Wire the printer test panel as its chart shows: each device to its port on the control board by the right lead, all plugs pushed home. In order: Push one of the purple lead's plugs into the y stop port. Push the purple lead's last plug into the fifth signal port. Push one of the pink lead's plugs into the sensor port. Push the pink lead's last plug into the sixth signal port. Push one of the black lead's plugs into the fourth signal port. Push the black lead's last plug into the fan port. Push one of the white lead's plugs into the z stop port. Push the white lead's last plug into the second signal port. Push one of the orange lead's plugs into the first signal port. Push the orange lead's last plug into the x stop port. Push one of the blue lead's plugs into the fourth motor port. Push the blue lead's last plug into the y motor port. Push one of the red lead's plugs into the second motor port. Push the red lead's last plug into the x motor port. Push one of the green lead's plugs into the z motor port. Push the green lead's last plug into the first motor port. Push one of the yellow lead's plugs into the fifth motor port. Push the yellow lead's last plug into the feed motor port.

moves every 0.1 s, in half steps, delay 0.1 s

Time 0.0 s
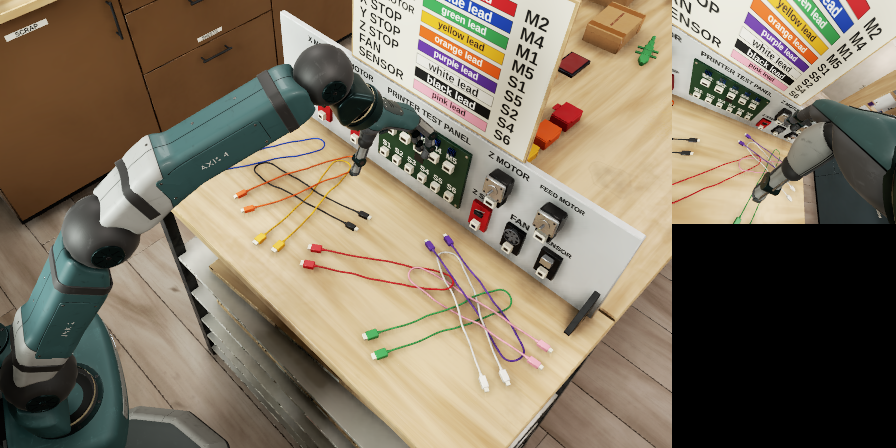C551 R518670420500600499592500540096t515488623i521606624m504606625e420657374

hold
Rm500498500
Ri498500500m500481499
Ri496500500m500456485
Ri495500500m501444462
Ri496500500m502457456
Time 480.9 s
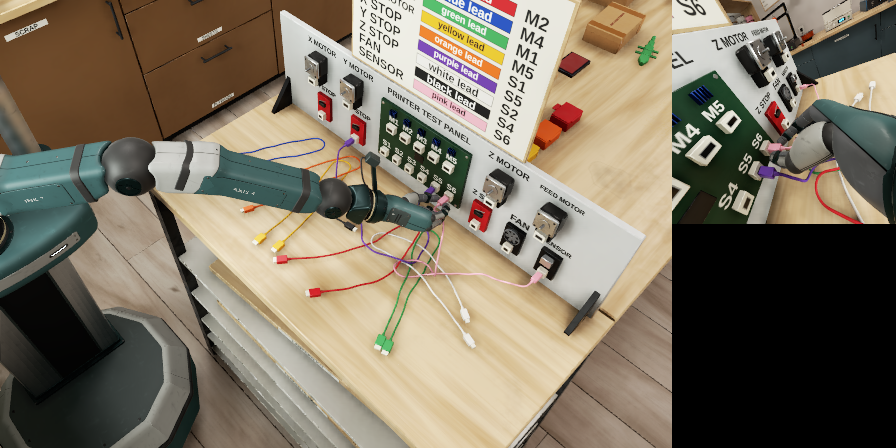C551 R549733450565539565568510427006t515532624i515562625m506544569e411683428

Rt500500501i500501500m500500502
Rt500502500i500500501m500500502
Rm500500502
Rm500500502
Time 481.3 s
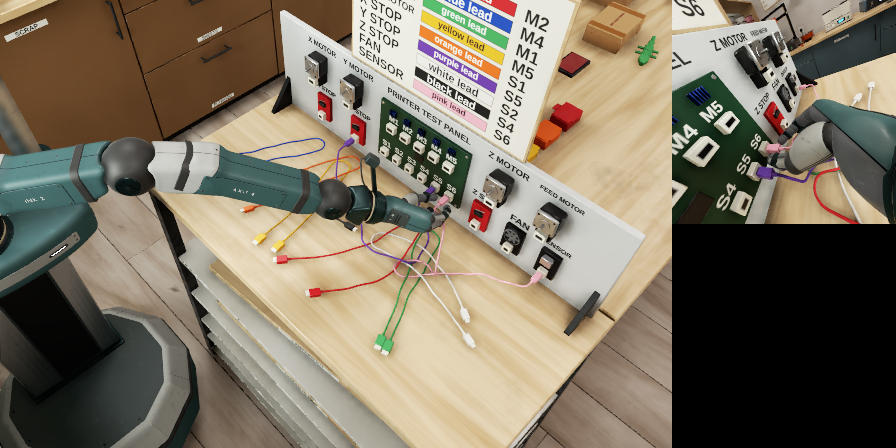C551 R549733449565539565567510427010t515529625i516564625m506544571e411683428

R498500502
Rm500500502
R498496500
R495486495495498495500
R488476492492498492500
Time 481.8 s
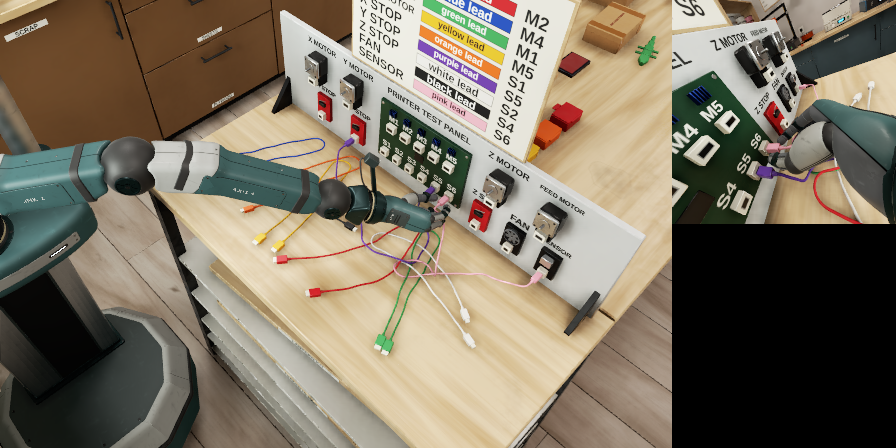C551 R548732449565539565567510427008t515531624i516564626m507544574e411683428

R473476500492496492500
R459482511492496492500
R459496519493494495500
R469510519495496497500
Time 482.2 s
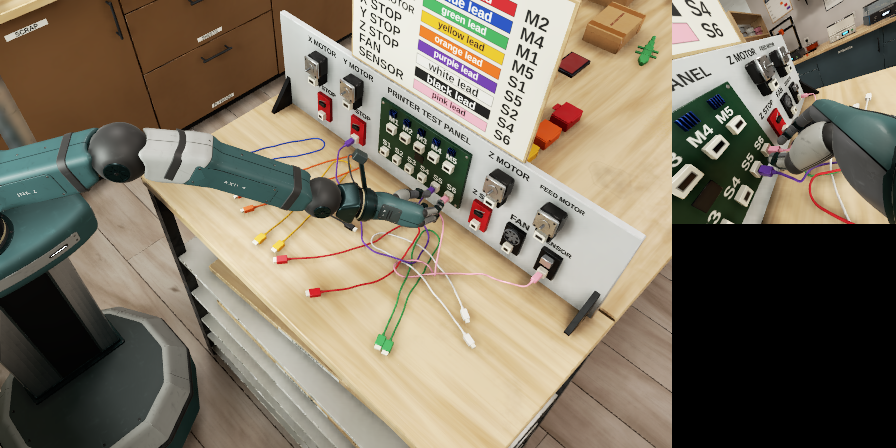C551 R544728449566539565569503428008t515531624i516564626m507544574e408673428

R485522516
R494526510500498500500
R499518506
hold
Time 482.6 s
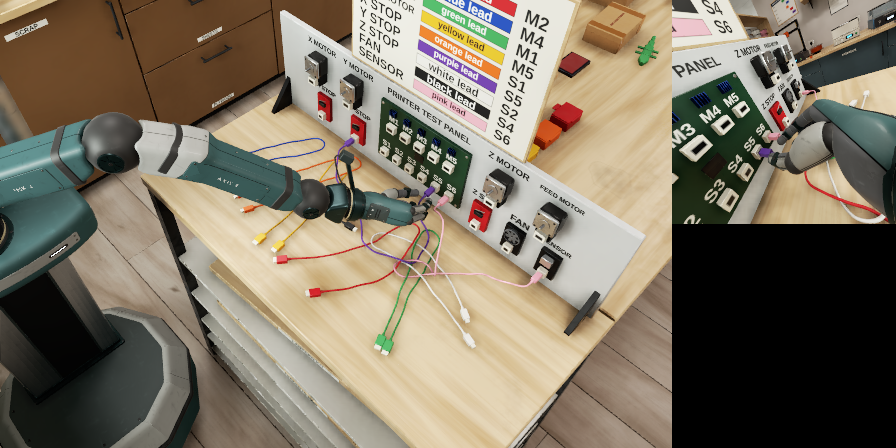C551 R539731452565539565571499430008t515531624i516564626m507544574e407671429

hold
hold
R503502503
R504504509t499505500i500494500
hold
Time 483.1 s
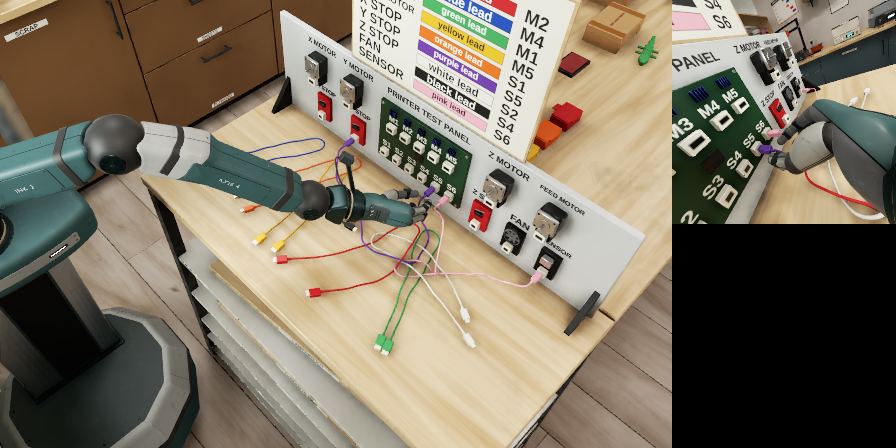C551 R539733452565539566571500430008t515531624i516564626m507544574e408672429

R501500504500500500500t500505500i501493500
Rt500505500i501493500
R500500500t501505500i501493500
Rt500505500i501492499
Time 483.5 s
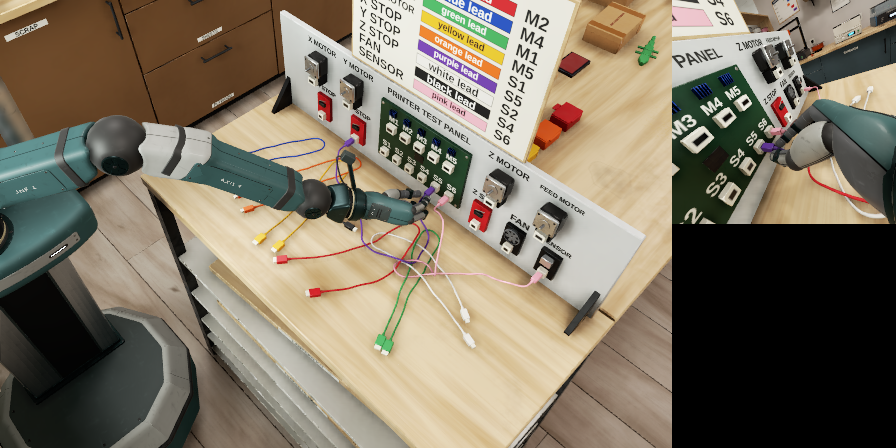C551 R540733454564539566572500430000t515536625i516557626m507544574e408673430

Rt500505500i501492498
Rt500506500
Rt501507498i501493498
Rt502516494i503483494m500500497
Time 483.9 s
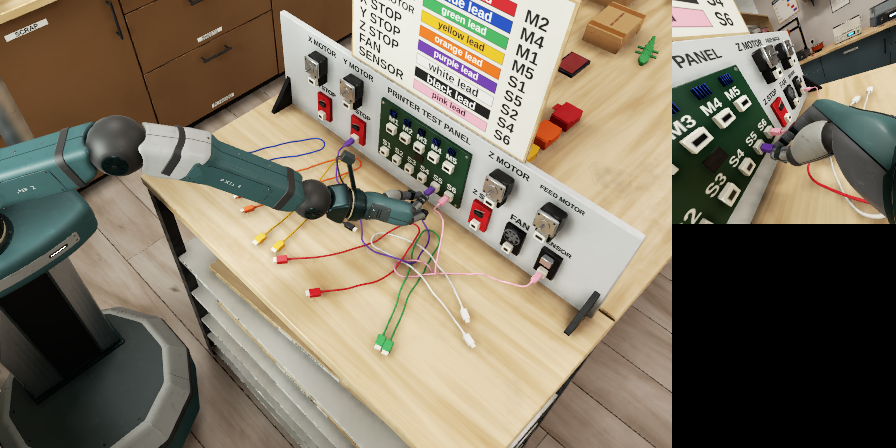C551 R540733453564539566572500430000t515539625i517554626m507544574e408673430

Rt503525489i505474488
Rt503528487i504472486m500500497
R500500502m500500497
R501502504m500500497
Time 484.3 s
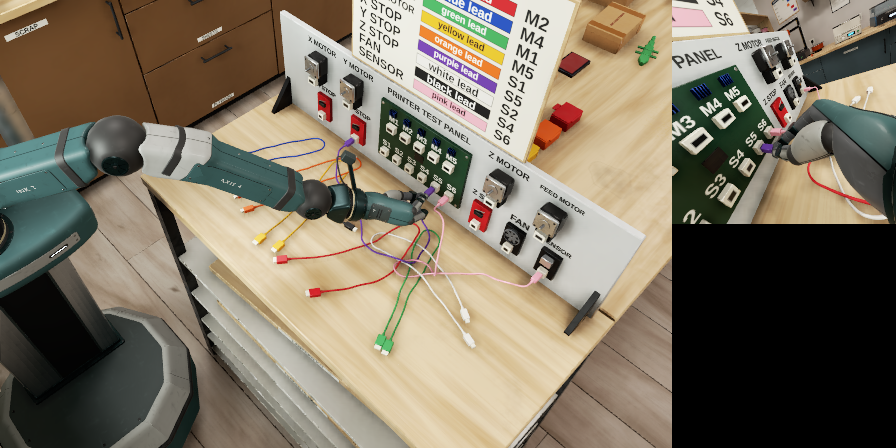C551 R540733453565539566572500430000t513542624i518551625m507544572e408673430

R503502505m500500497
R504500507m500500497
R504500509500498500500i505473486m500500497
R507500513m500500497
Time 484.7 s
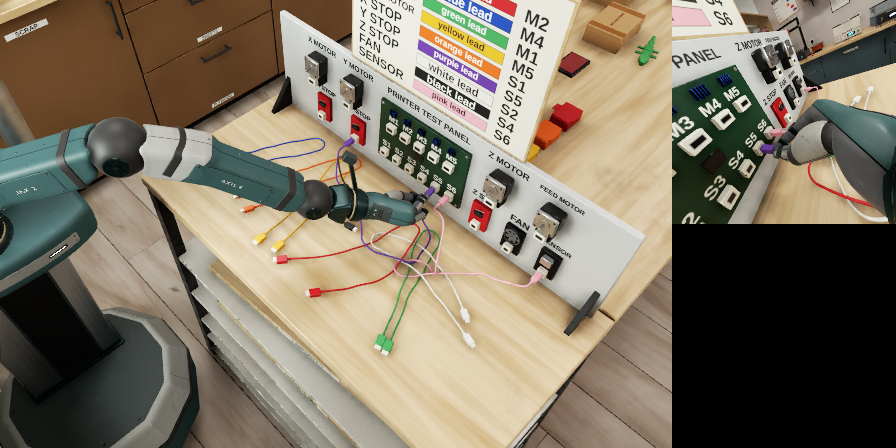C551 R540733453565539566571500430000t512543624i517550625m507544568e408674430

R507500515m500500497
R507500515m500500497
R508500517
R506502519m500501498
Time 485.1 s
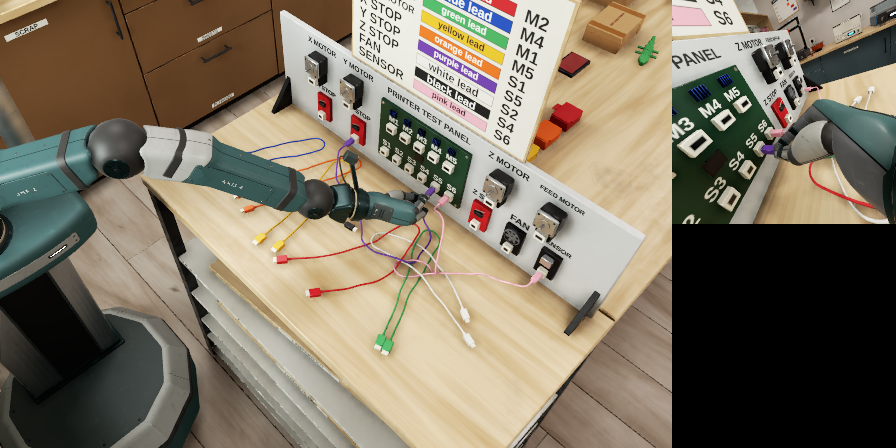C551 R541733453564539566571500430000t511543624i517550625m507544565e408674430

R506502517
R503502514
R503502512
R502502508
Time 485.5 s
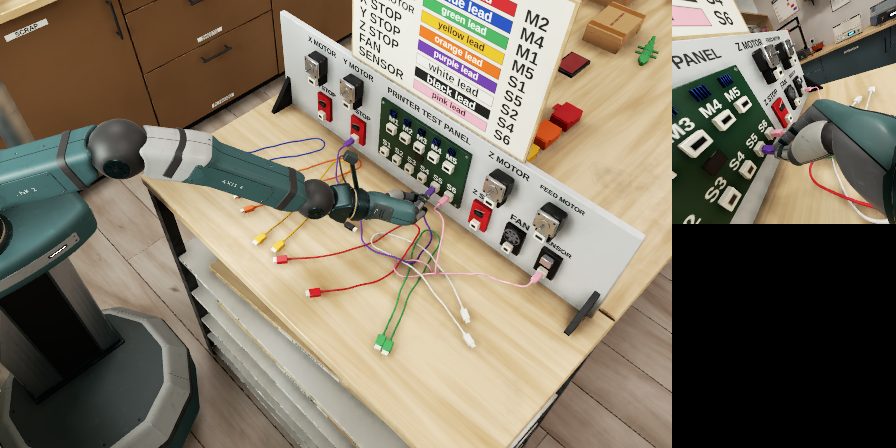C551 R541733453564539566572500430000t511543624i517550625m507545563e408674430

R501500506
hold
hold
R500502508
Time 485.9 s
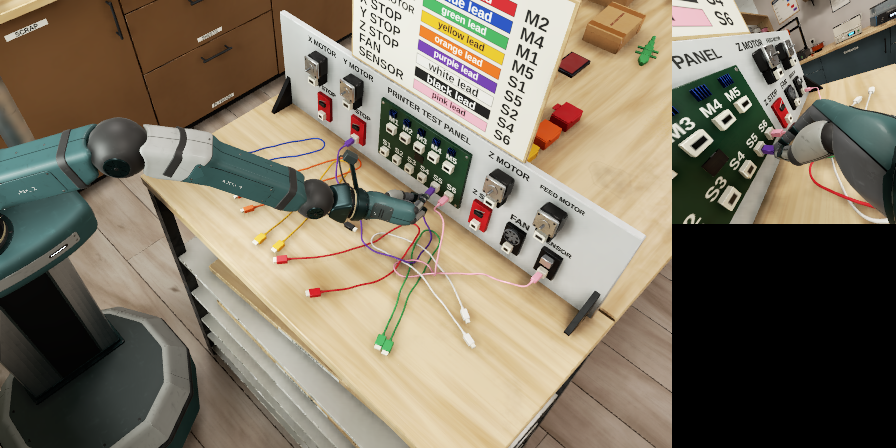C551 R541733453564539566572500430000t511543624i517550625m507545562e408674430

Rt507518492i504481491m500499502
Rt505502498i500500499m500499506
Rt504490500i498512501m500499510
R502502508t505488501i498515501m500501508
Rt504487501i499513500m500500506
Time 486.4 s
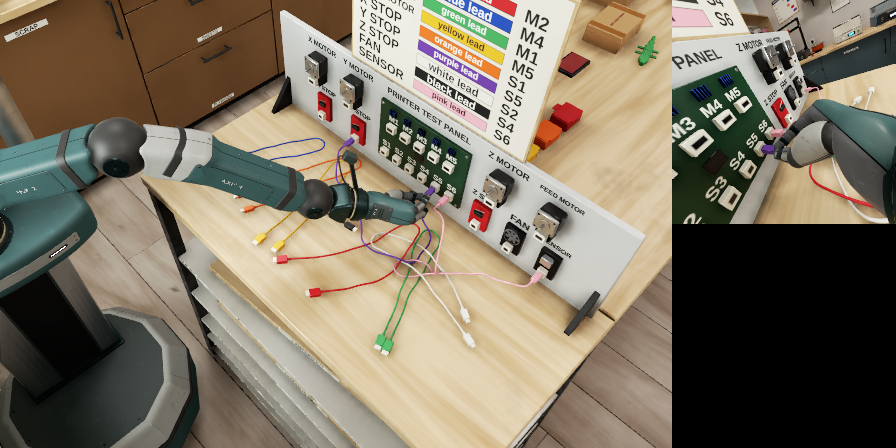C551 R541733454565539566572500430000t512541623i516553625m507544568e408674430

Rt501493501i499513500
R503502503500500500500t500498500i499508499
R498498500t499501500i499500500
R492498493i500497501
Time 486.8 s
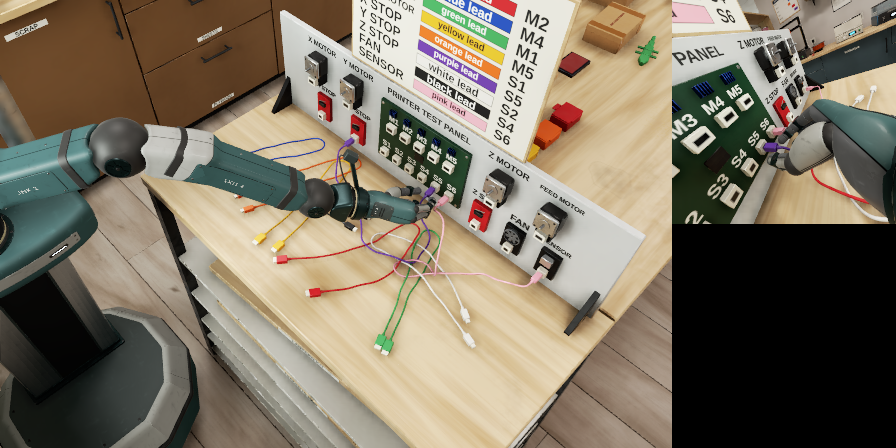C551 R541733454564539566572500430011t516529625i515567625m507544574e408674430

R489500488i500496501
R492500490
R497498495500500500500
hold
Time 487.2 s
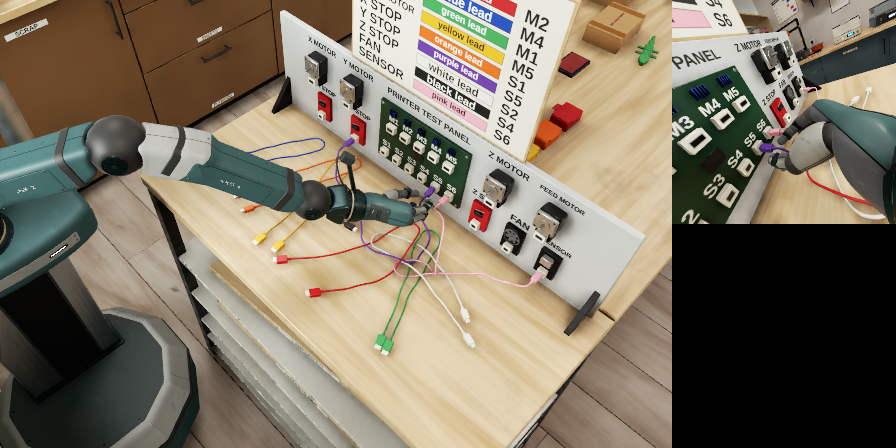C551 R539733453565539566571500430009t515530624i515564626m507544574e408672429

hold
R498500500
hold
R500500500
R507498505
R512498510
